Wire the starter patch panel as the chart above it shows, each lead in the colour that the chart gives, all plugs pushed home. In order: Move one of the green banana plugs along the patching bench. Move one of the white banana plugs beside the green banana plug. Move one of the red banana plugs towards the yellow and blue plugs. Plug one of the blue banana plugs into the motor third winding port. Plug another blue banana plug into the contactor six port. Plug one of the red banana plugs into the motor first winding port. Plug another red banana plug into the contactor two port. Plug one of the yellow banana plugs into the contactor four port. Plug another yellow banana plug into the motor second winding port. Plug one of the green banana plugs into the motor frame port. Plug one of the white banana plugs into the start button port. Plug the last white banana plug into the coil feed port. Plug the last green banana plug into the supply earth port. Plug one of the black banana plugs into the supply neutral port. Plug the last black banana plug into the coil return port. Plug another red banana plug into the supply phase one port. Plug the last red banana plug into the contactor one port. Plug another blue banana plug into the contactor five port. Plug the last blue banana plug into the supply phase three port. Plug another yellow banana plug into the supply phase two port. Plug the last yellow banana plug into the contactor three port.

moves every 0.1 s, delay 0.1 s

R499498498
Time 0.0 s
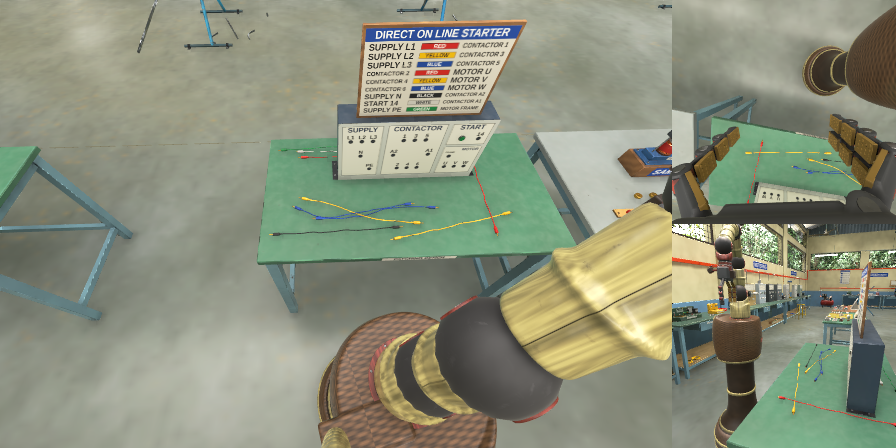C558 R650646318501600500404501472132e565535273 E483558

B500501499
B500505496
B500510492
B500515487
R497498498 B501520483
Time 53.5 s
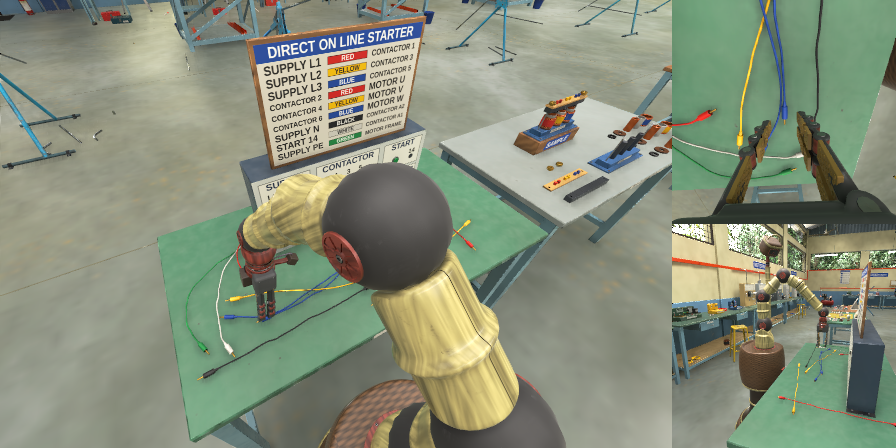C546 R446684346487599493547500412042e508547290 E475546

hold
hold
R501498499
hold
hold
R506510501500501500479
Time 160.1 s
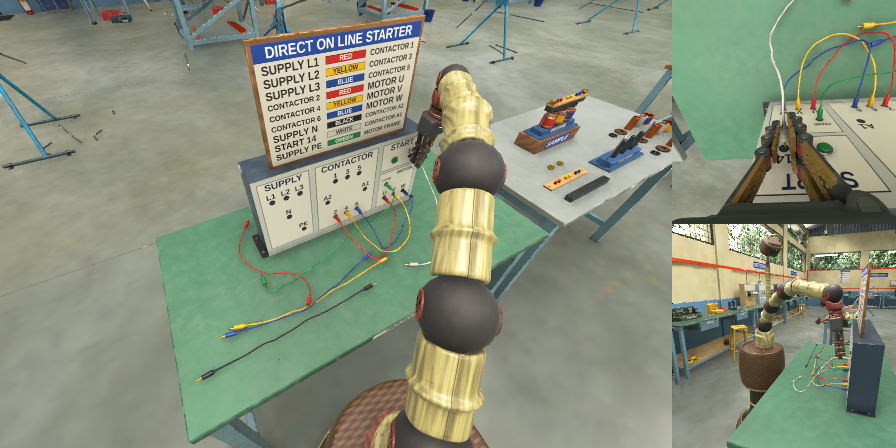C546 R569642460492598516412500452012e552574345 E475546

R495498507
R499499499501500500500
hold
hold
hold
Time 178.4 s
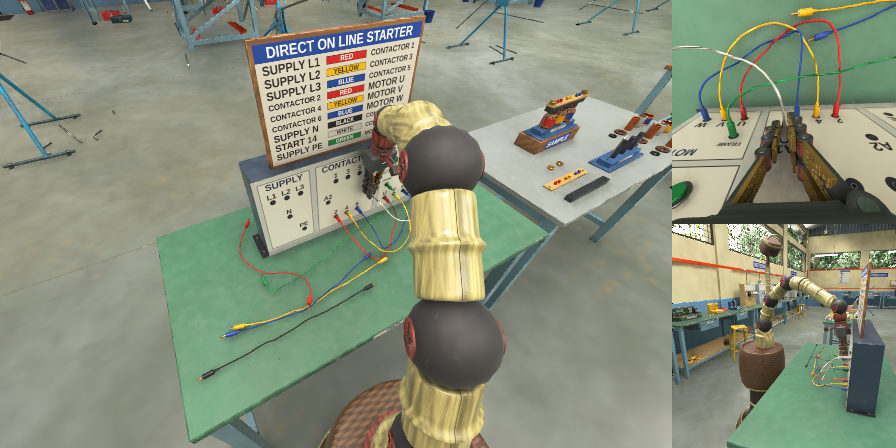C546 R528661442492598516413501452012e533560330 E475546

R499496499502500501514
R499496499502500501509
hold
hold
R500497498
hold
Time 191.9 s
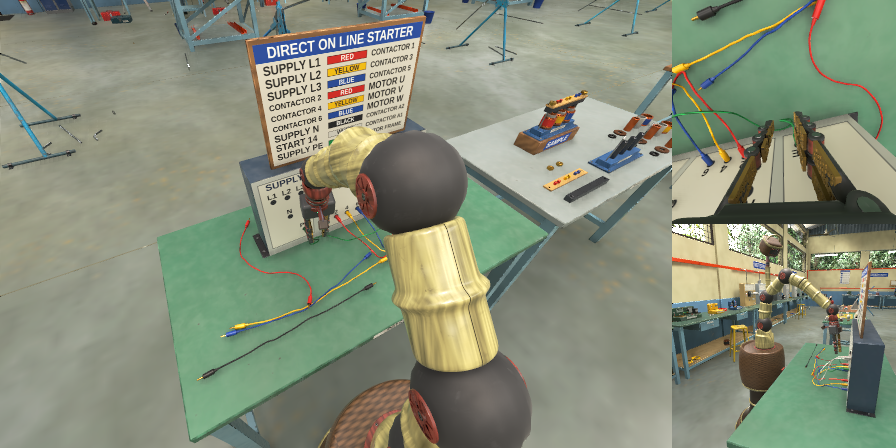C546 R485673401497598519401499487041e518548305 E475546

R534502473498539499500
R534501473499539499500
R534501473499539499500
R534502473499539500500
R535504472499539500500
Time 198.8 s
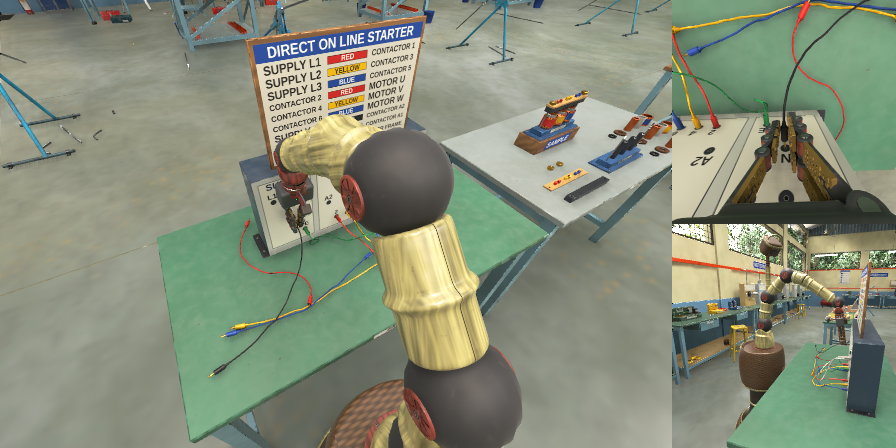C546 R466661403492598517412501453012e513547305 E475546

R498497505
R498498505
R498497506
R499497506
R499497506
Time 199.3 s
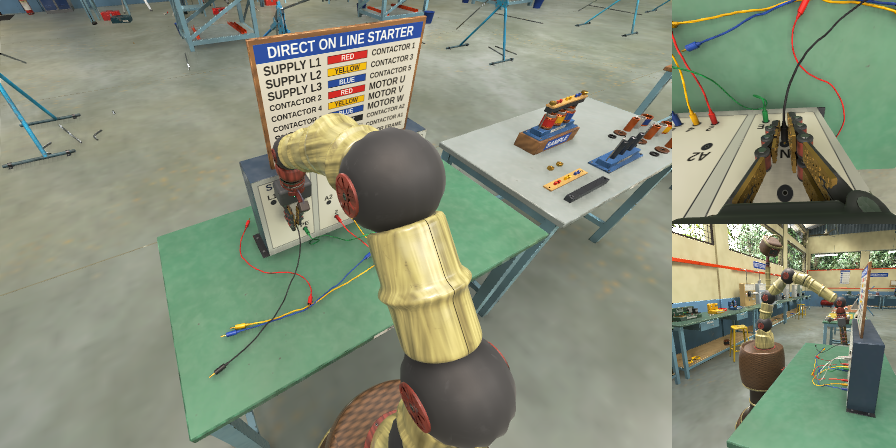C546 R465661406492598516412501453012e512549308 E475546

R499496506501500501500
R498496508
R497496509
R497496509
R497496508
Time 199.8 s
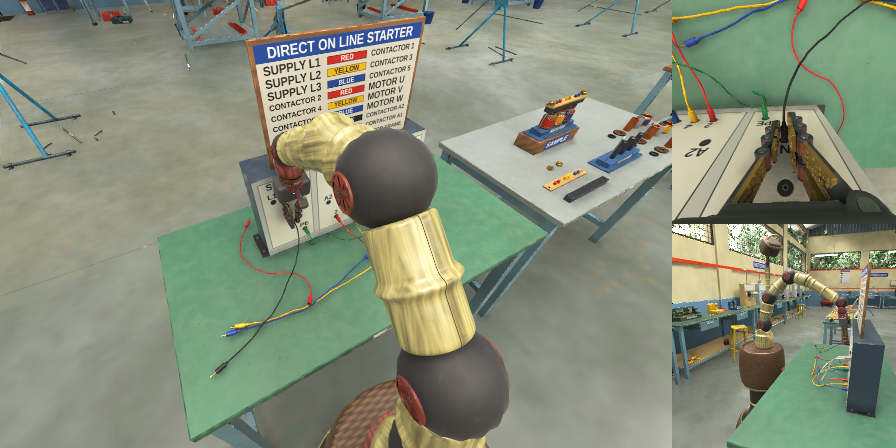C546 R464661408492599515412500452012e511550311 E475546

R502497500501500501500
hold
hold
hold
hold
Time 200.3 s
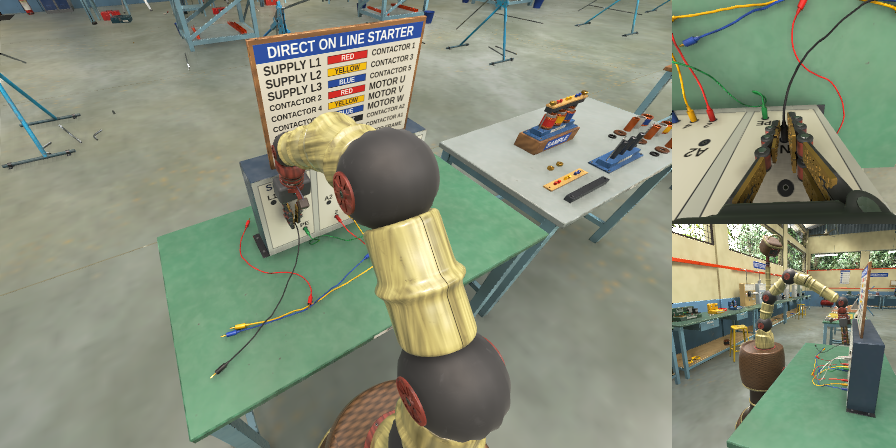C546 R464661407491598515412500452012e512549309 E475546

hold
R502496500502500500514
R502496500502500500509
hold
hold
hold
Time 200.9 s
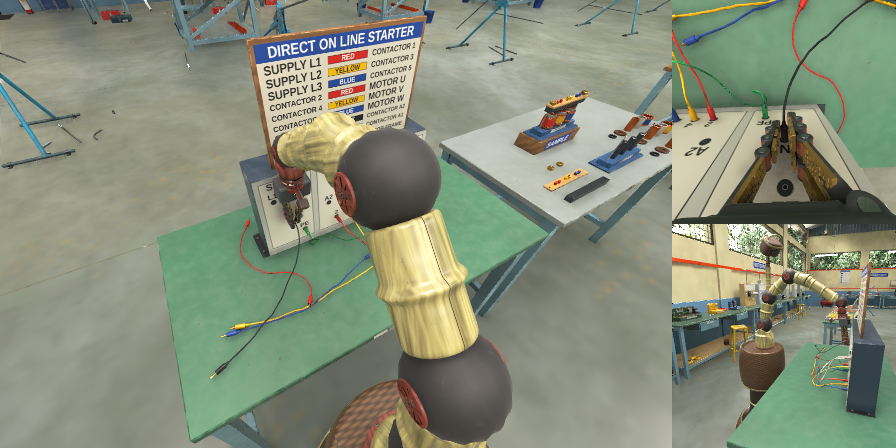C546 R464661407492598517412501452013e512549308 E475546

hold
hold
hold
hold
hold
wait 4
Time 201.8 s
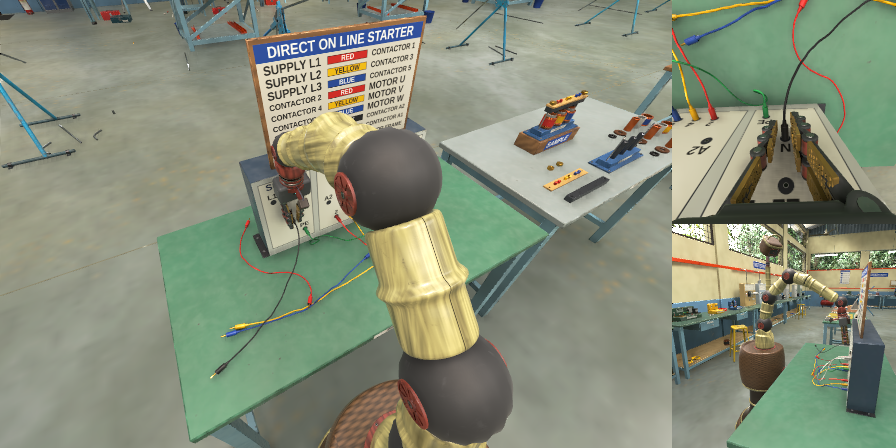C546 R464660407492598517412501452021e512549308 E475546

R504489493
R506479485500498500500
R506474473500493500500
R503477462500486500500
R497484450499476500500
R491489441499467500522
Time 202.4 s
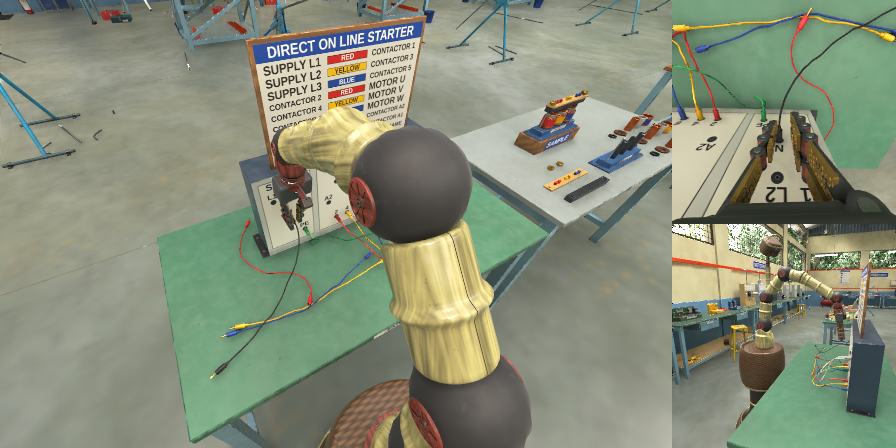C546 R465651395489598517419501441021e517542295 E475546

R486496435498462500500
R482500435498461500500
R477507437498461499500
R473512440499460499500
R468518443498460500500
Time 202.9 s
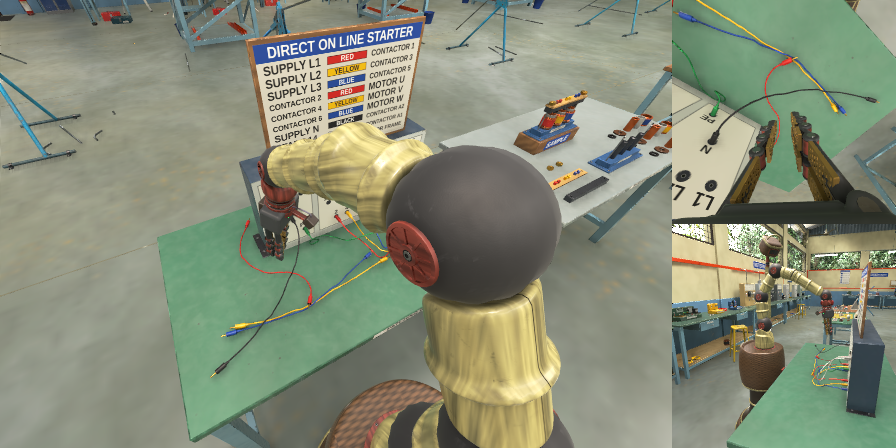C546 R456652365484598506472502404029e520538281 E475546

R466521446498461500500
R465523447498462500500
R465523447499462500500
R465525447499463500500
R466526447499465500500
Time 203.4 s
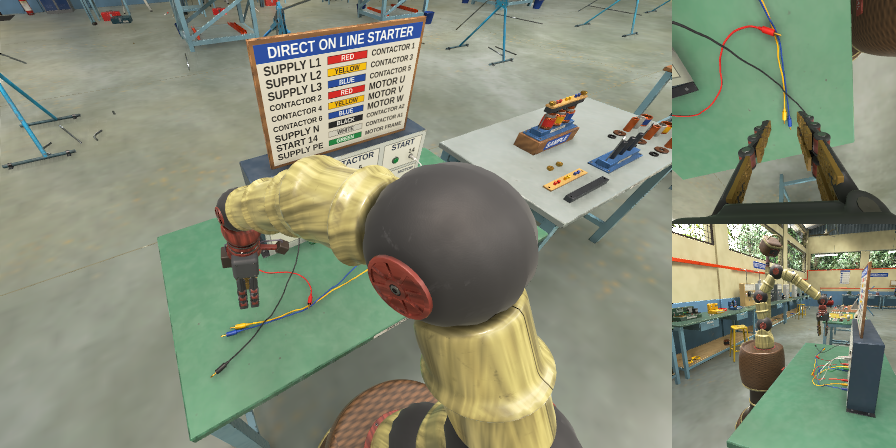C546 R438663337486599495538501407043e513541280 E475546

R469530450499472501500
R473532454499479501500
R480530463499487501500
R486525472499493501500
R492517482499497501500
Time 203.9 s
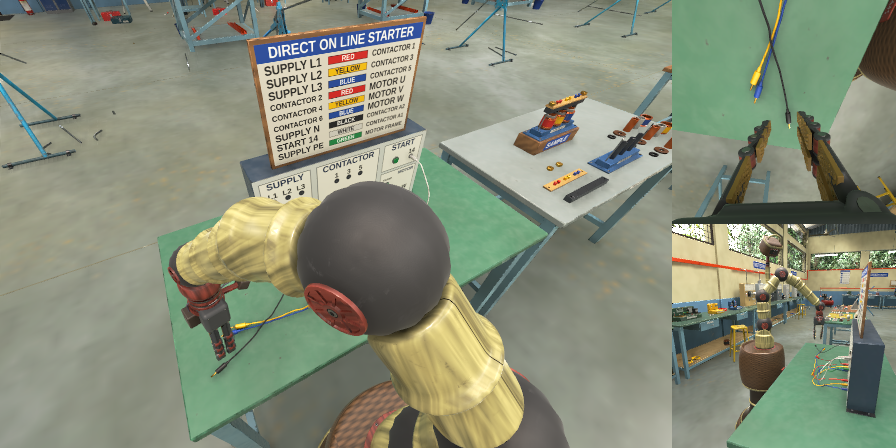C546 R424678316490599489570500429043e502545281 E475546

R496512488
R497506493
R499504495
hold
hold
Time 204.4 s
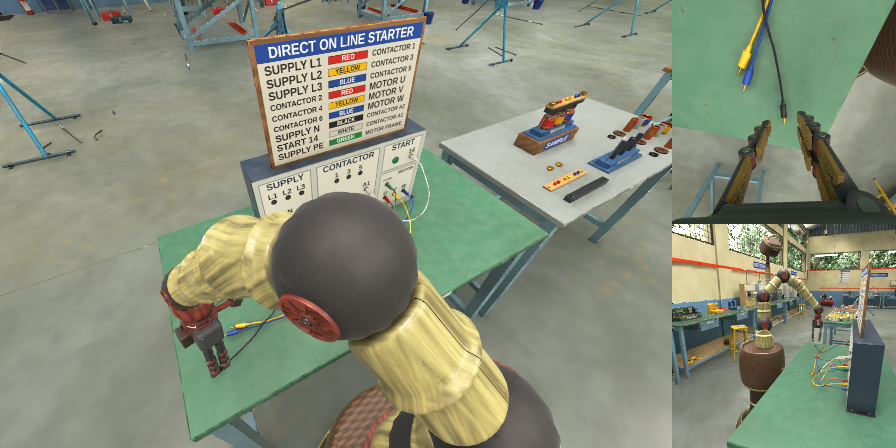C546 R422684311490599488571499430043e499547281 E475546

R501498500
hold
hold
R504509504501499500478
R508519509501498501500
R509526509
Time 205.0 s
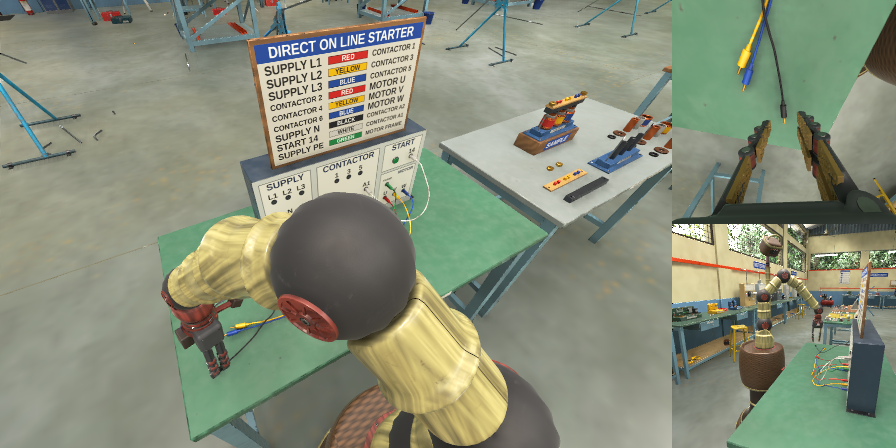C546 R422686312490599489572500431043e498548282 E475546

R506523507
R504519503
R503513500
R501506499
R501501499
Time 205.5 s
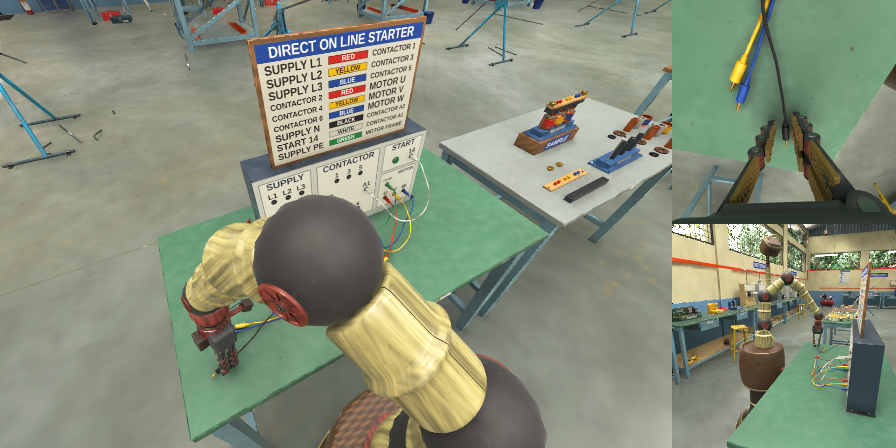C546 R425697314489599489573500431021e494551285 E475546

hold
R501501499500499500485
hold
hold
hold
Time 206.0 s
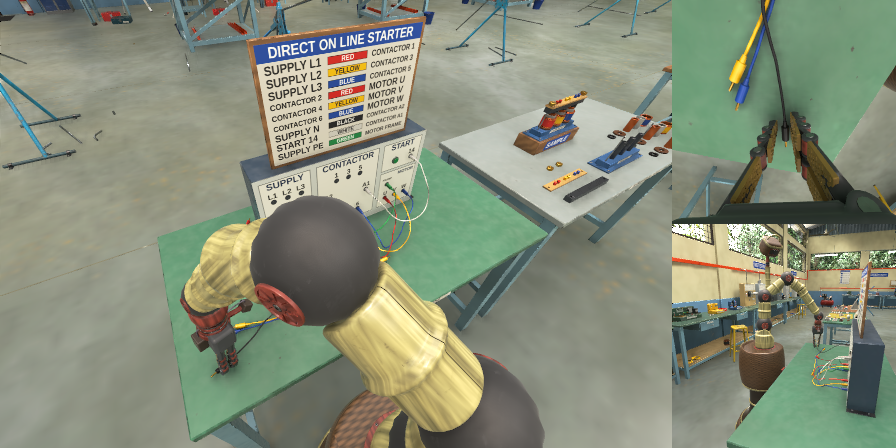C546 R424697314490599489573500432021e494552286 E475546

hold
hold
hold
hold
hold
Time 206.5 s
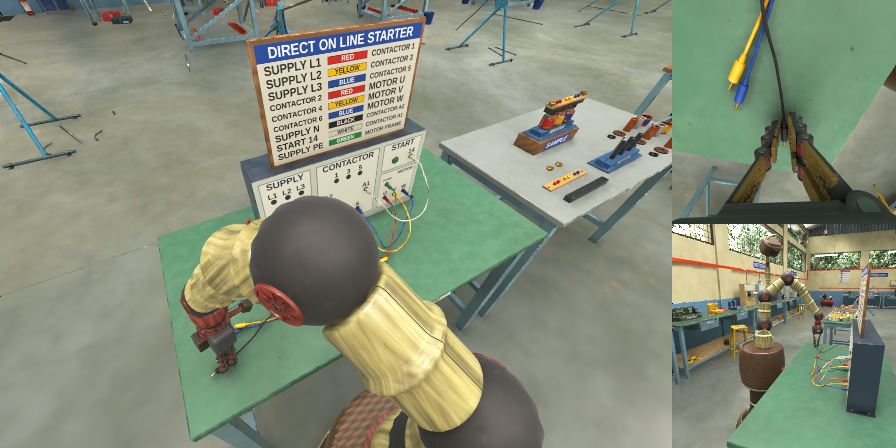C546 R424697314490599489573500432012e493552286 E475546

hold
R502487501500501501500
R505473503500503501500
R515460512500509501500
R528457521500516500500
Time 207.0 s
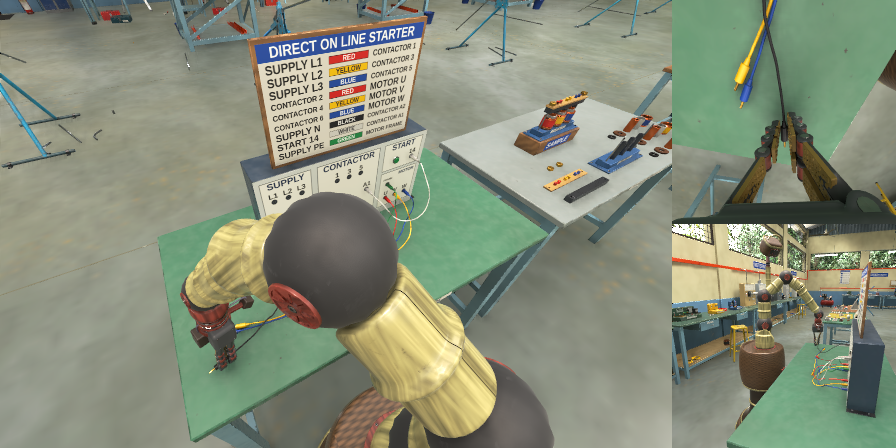C546 R427688316488599490569501428011e501547283 E475546

R538462532500523500500
R544469539500528499500
R547474542499531499500
R548474543500531499500
R548473542501531499500
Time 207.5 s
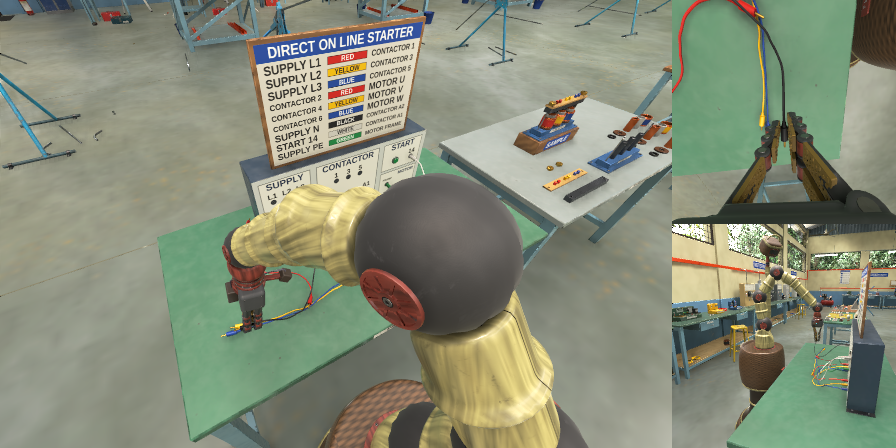C546 R448673335483598495529500404011e518541278 E475546

R548473542501531499500
R548473543500531499500
R548474543500531499500
R547475545500531499500
R546476546501531499500
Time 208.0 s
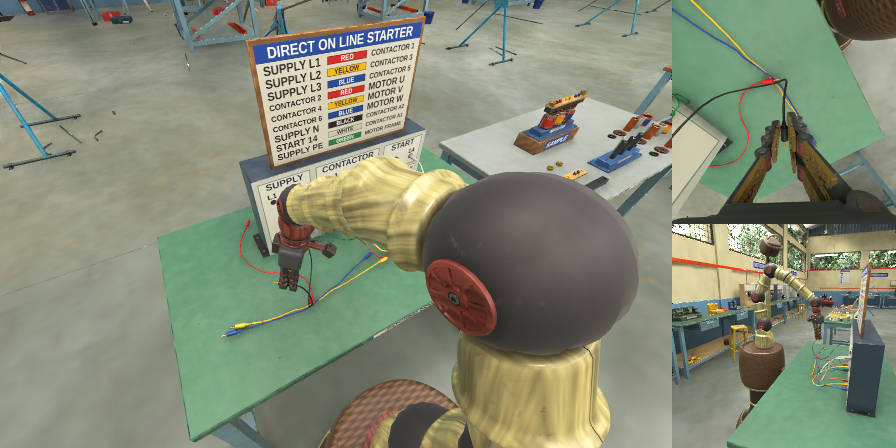C546 R471660357482598504476500403012e527538275 E475546

R545478549501531499500
R543479551501531499500
R541482554501531499500
R538485557501531499500
R535492559501530499500
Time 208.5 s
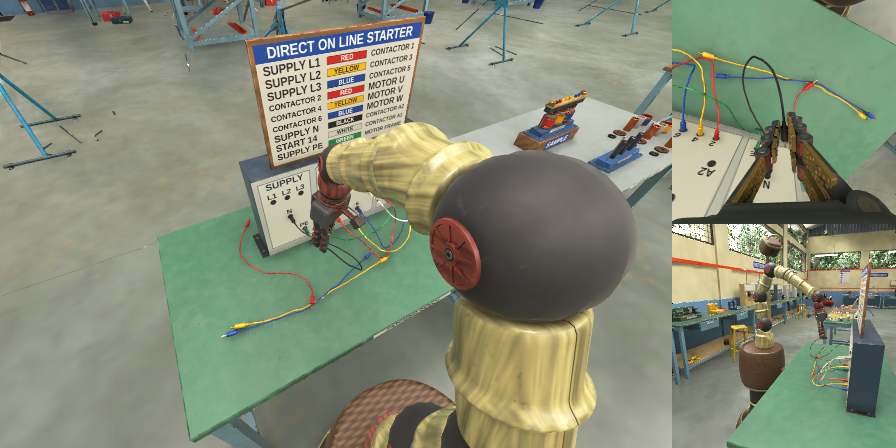C546 R492651383486598513430500429012e528538282 E475546

R530499561501527499500
R520512559502519499500
R510523555502512499500
R501526544
R497521533
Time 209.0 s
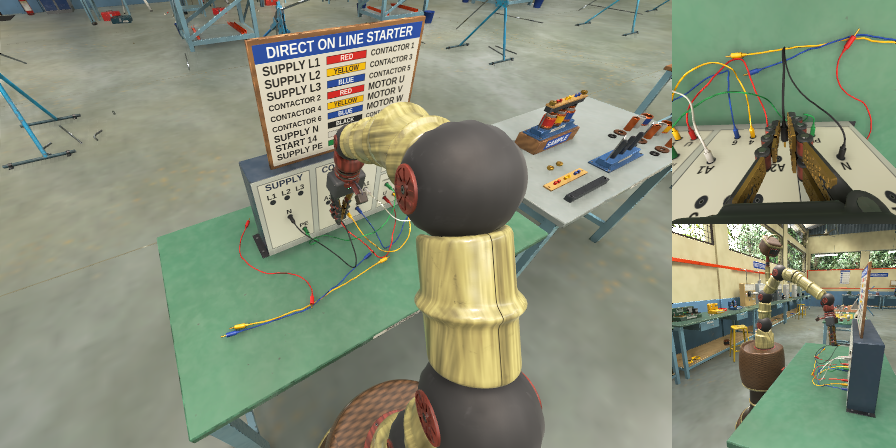C546 R500658410492598516412500452012e525545304 E475546

R495512521
R495505514
R495500508
R497499505
hold
